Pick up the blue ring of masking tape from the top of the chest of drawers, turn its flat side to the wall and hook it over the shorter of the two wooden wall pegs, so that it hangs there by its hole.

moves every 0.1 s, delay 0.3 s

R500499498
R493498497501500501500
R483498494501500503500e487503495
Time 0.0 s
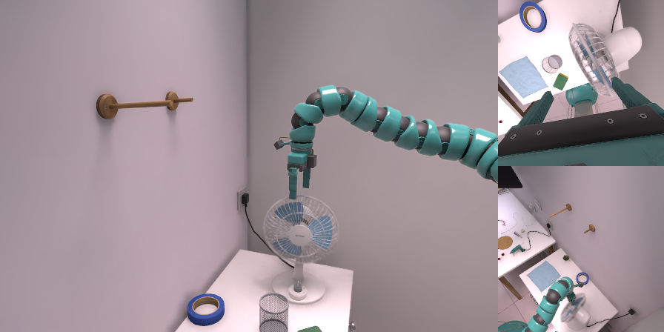C515 R541587486500600500547500588110e595529484

R471498490502499505500
R461499487503499506460
R454499485504499508460
R449500482504498509460
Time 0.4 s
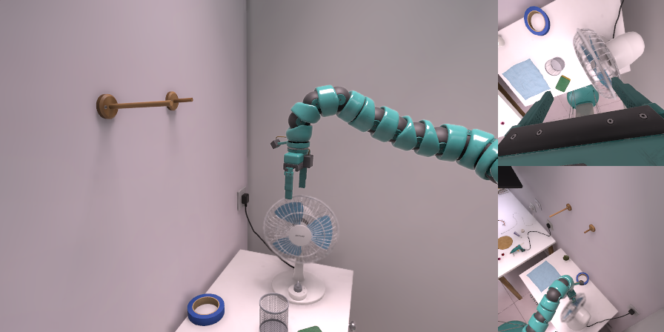C515 R536586485498600501547501588110e592529482

R447502481505498511460e467525476
R447505481505498512472e469532475
R444510483506498515500
R444511483507498516500
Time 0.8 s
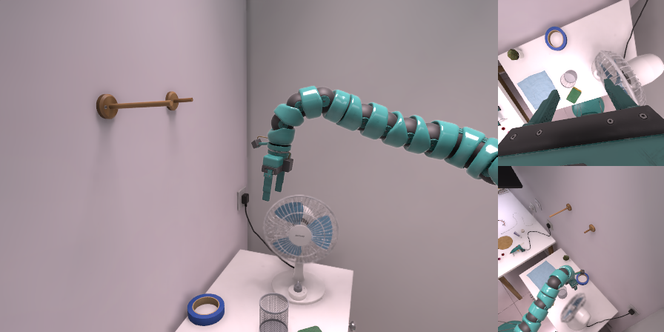C515 R516586479487599505545501589074e581526474

R447514485508497517500
R448517488508497517500
R448519489508497517500
R449521488508496517500
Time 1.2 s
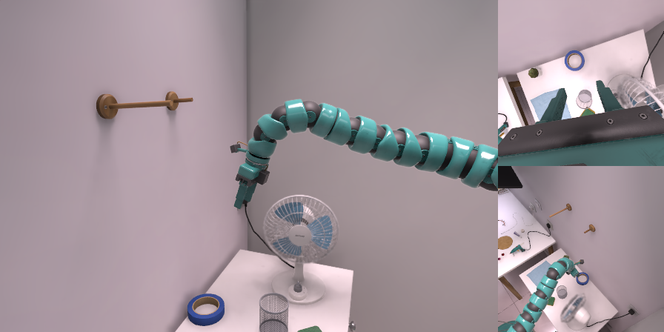C515 R493591472468594512542503591057e570535464

R454521487507496516500
R460518486506497513500e483546480
R469514485505498510500
R478512487505498508500
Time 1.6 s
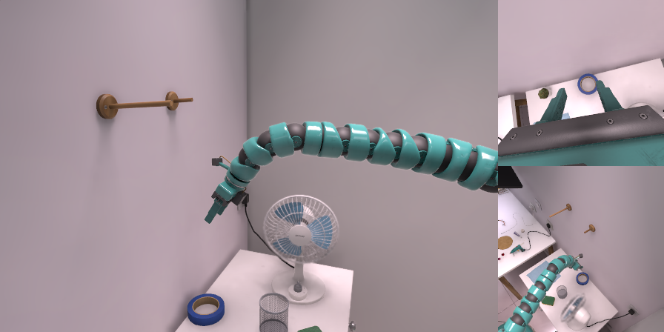C515 R472600468448583519536502593057e562540454

R487506490
hold
R500499499501500501500
hold
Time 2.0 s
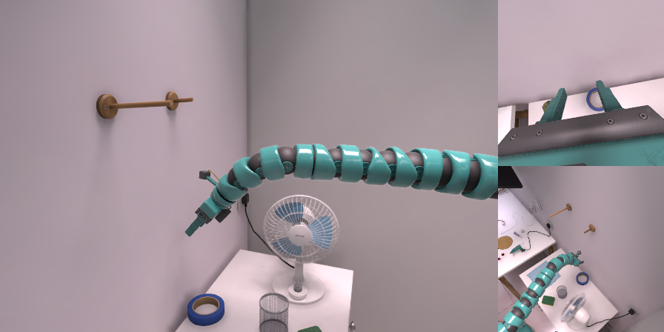C515 R460606463437575522533500594057e556552446

hold
hold
hold
R502499499
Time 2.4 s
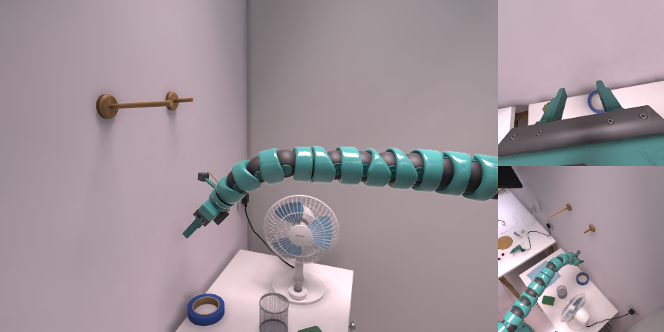C515 R459607462436574522533500594057e555553444

R502498499
hold
R502498498
R502499498
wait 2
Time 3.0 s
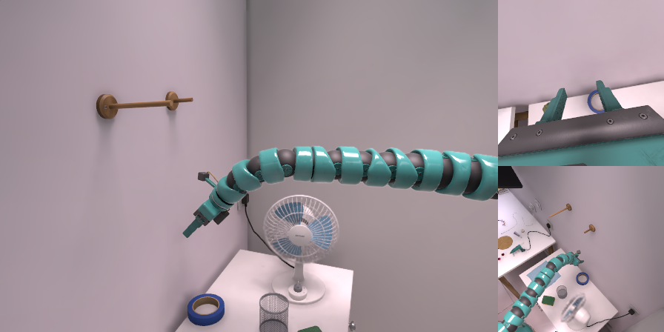C515 R459606462436574522533500594057e556553444

R501502499e499504501
R501506499
R502511499e500512500
R502514498e500517501
R502520499e500522500
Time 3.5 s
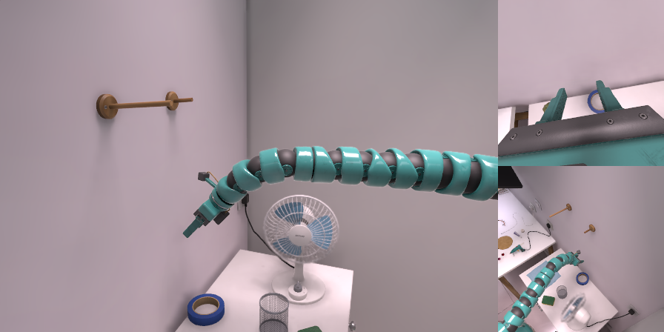C515 R459607462436574522533500594057e556554445

R501523499e499524500
R501527498e499527499
R501527499e499527500
R501525499e499525500
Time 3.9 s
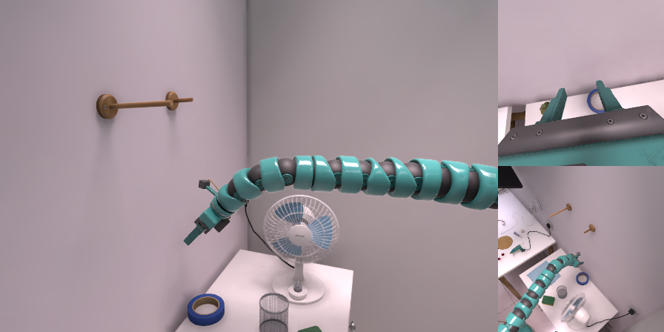C515 R459613462436574522533500594057e556560445

R501522499e499523500
R501522498e499523500
R501522499e499524500
R501522499e500524500
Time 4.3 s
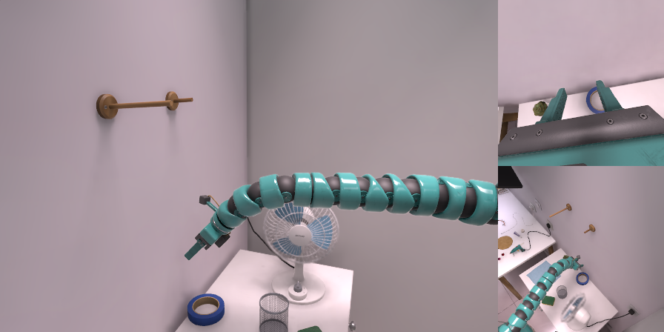C515 R459625462436574522533500594057e556572445

R501522499e500523500
R501522499e500523500
R502522499e500523500
R502522499e500524500
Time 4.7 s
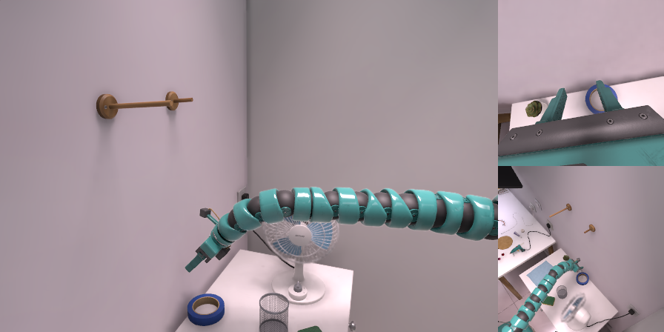C515 R459635462436574522533500594057e556582445

R501522499e499524500
R501524499e499524500
R501523499e499523500
R501522499e500524500
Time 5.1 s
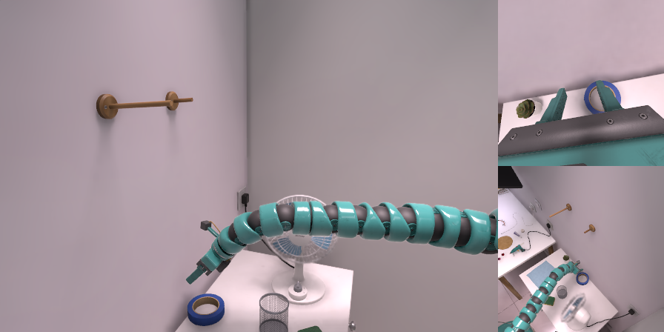C515 R459645462436574522533500594057e556591445

R501522499e500524500
R501523499e500524500
R501522499e500523500
R501523498e500524500
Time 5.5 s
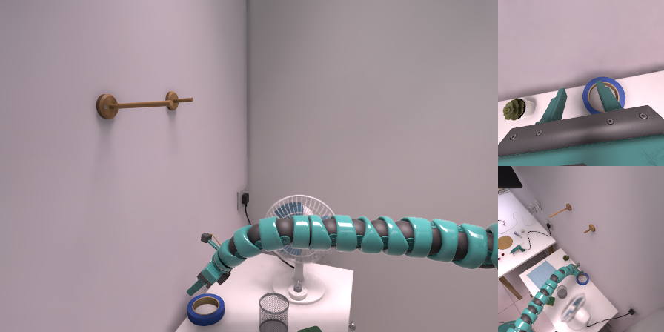C515 R459655462436574522533500594057e556601445

R501522499e500524500
R501519499e500522500
R501514499e500517500
R501509499
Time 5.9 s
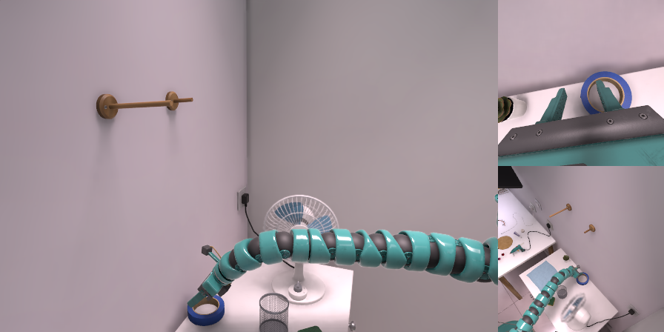C515 R459665462436574522533500594057e556611445

R501505499
hold
hold
hold
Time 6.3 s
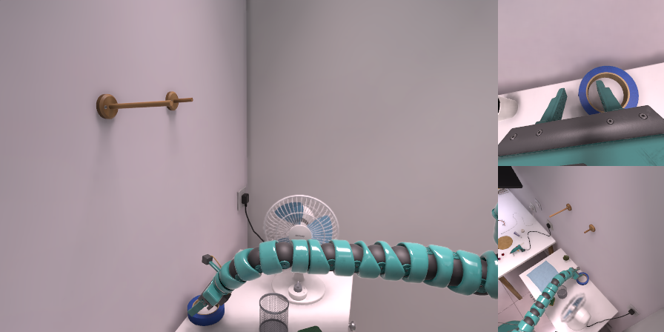C515 R459671462436574522533500594057e556618445

hold
R501505500500500501500
R501511500
R502516500
R501518499
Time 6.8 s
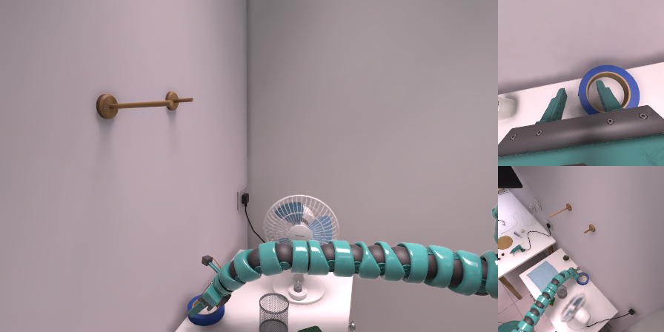C515 R459672462436574522533500594057e556619444

R501517499
R501514499
R501510499
R501507499
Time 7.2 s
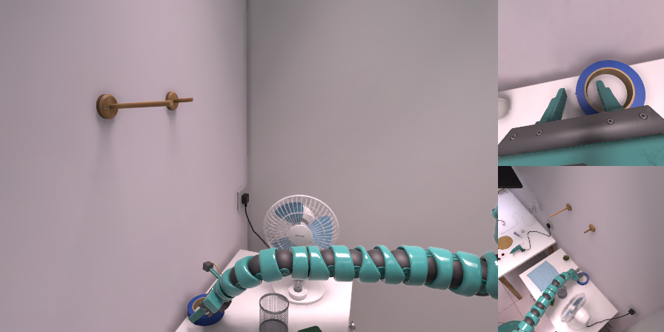C515 R459678462436574522533500594057e556624445

hold
hold
R502499499500500500460
R502499499500500500460
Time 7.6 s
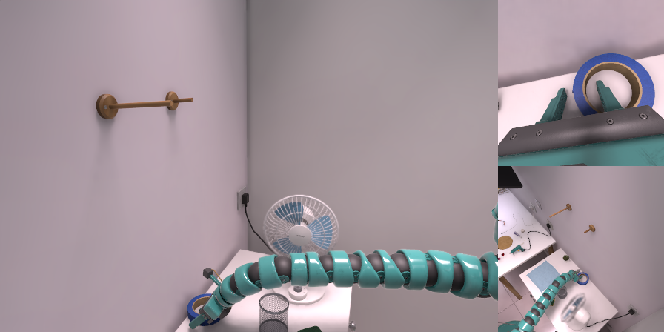C515 R459683462436573522533500594057e556627444

R501500499500500500460
hold
R501499499500500500460
R501499499500500500474
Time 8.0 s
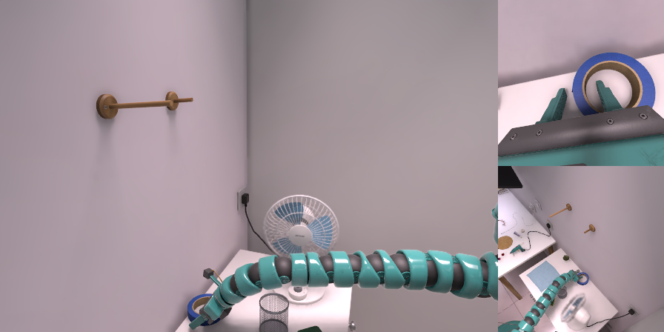C515 R459683462436573522533500594057e556627444

hold
hold
hold
hold
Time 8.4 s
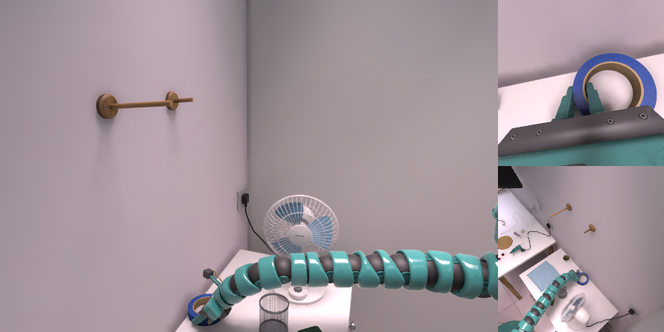C515 R459683462436573522533500594022e555627444

hold
R502490498
R503480497
R503467494
R504459492501499502500
R505451490502499504500
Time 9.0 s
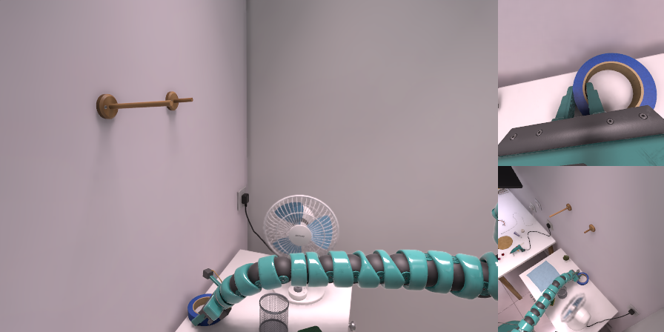C515 R459682462436574522533500594022e556627444

R505446489504498506500
R505444488505498507500e512488497
R505444488507497509500e513490497
R505442489508496511500e515492496
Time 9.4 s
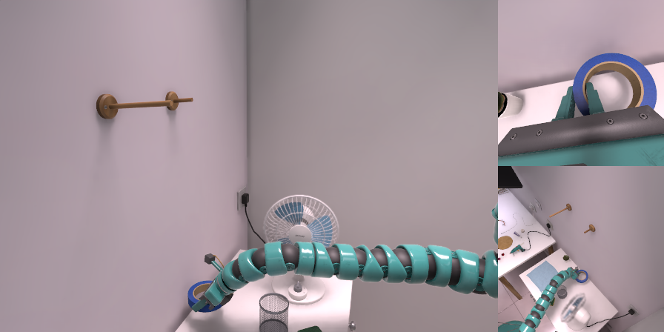C515 R461666459434571523532500595022e559621445

R505442489509496513500
R504442490510496515500e513504491
R503443490510495516500e509515483
R503447492510495516500e504523477
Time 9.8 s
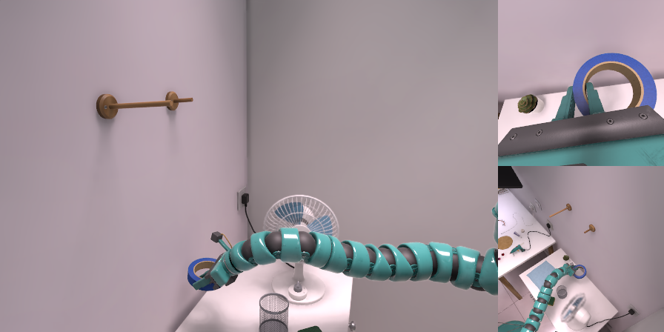C515 R463643454425560526529495596022e565617443

R504452494511496515500e503521477
R504453495511497516500e503514483
R503454495511496516500e502512487
R503455496511496516500
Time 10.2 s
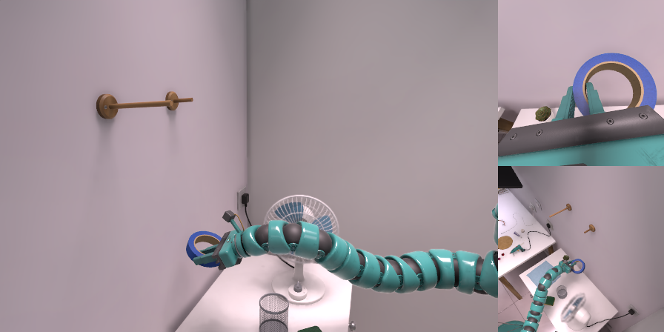C515 R464620451412539526523488596022e570622437

R503457496511496516500
R504456496511495516500e501506501
R504456498511495516500e499506504
R504458499511495516500e500503511
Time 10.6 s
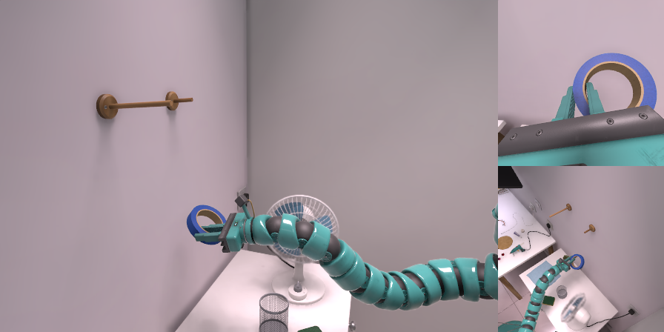C515 R466601450404515525522478595022e571626432

R503459499511495516500e501499517
R503460501510495516500e501496522
R503460501510495516500e501493526
R504460503511495516500
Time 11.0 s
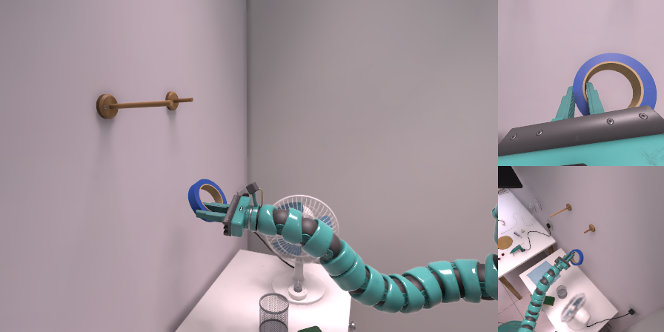C515 R467583449402490519522468592022e571627434

R503463505511495515500
R503467507509495514500
R502472506508496512500
R501478506506497510500
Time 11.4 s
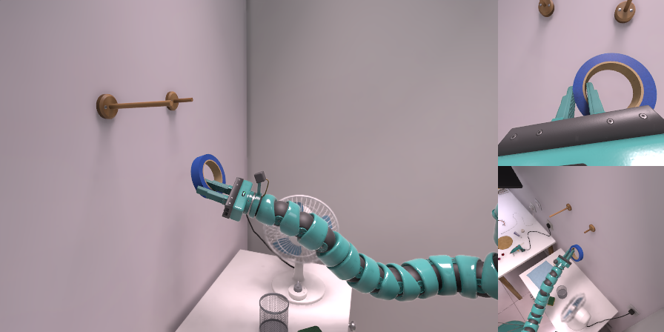C515 R468566450407466510524460588022e571624443

R501484505505497507500
R501491502503498504500
hold
R501499498
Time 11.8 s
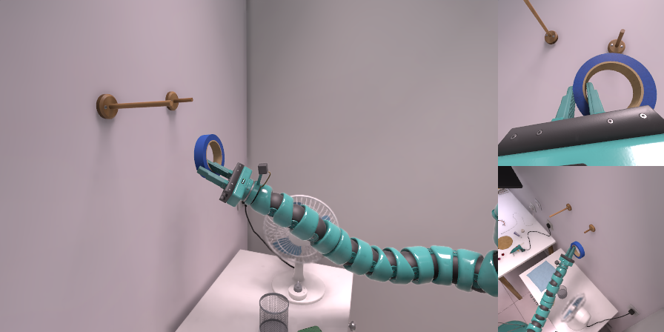C515 R469554453414449500527454585022e570619454

hold
hold
hold
R500499498
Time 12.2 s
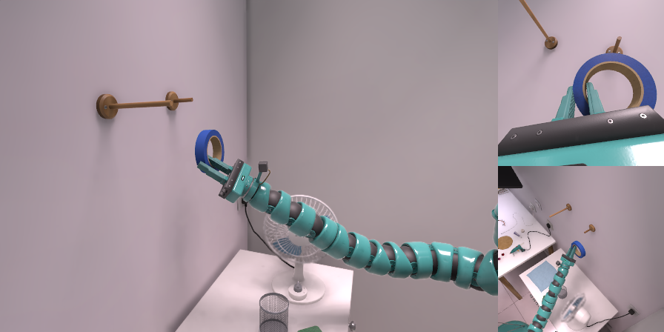C515 R469552454416446497527453584022e571617457

R499499497
hold
hold
R501499498
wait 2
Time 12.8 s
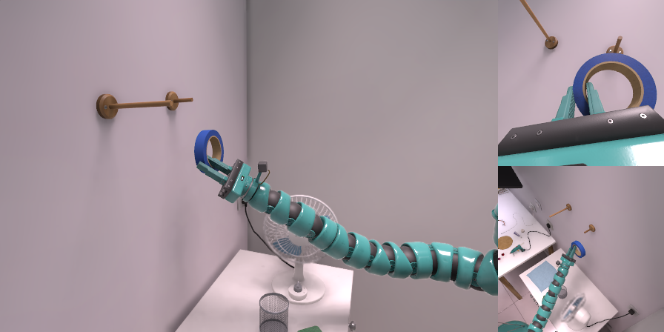C515 R469552454416446497527453584022e570617457

R500497498
R501492498e499493500
R501485498e500486500
R501478498e499479501
R500473498e499474501
R500471498e499472502
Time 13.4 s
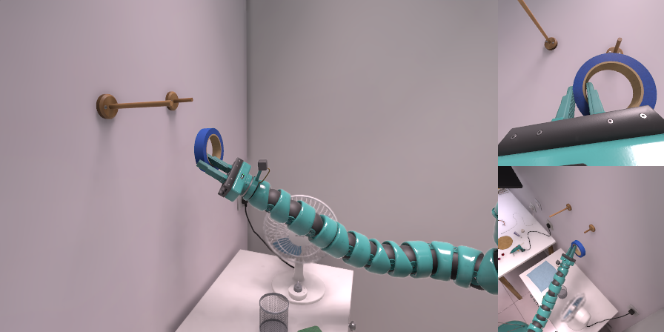C515 R469550454416446497527453584022e570616457

R501474498e499475501
R501477499e499478500
R501477499e499478500
R501475498e499476501
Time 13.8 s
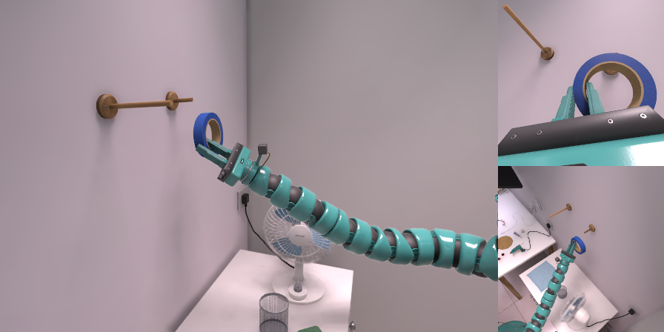C515 R469539454416446497527453584022e570605457

R501475498e499476500
R500477498e499477500
R500479498e499479500
R501484498e500483500
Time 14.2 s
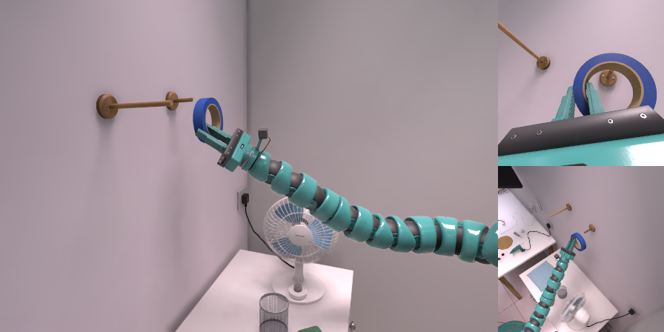C515 R469529454416446497527453584022e570596457

R501491498
hold
hold
hold
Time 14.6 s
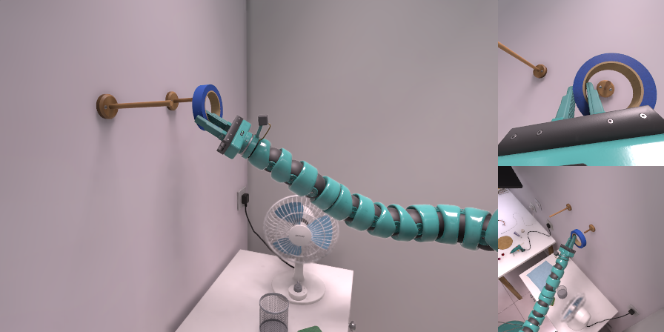C515 R469522454416446497527453584022e570587457

hold
R495499500
R488499502
R481500505
R478501506500500499500
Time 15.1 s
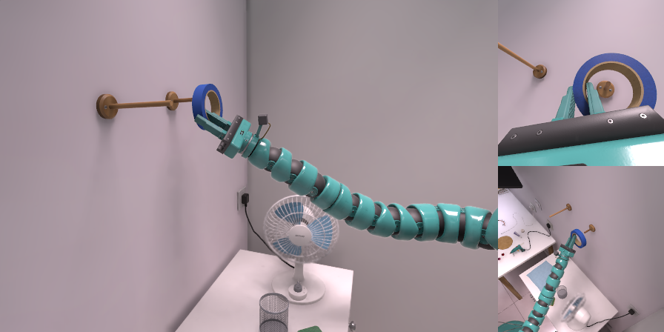C515 R469522454416446497527453584022e570587457

R478501506
R478503506
R481502506
R485504504
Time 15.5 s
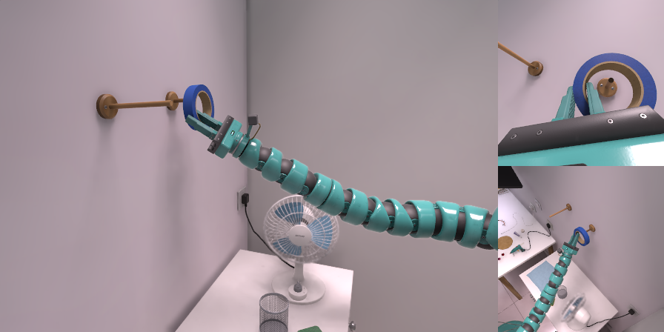C515 R462522456416446497527453584022e565583458

R490506503e491495496
R494505501
R497504500
R500503499
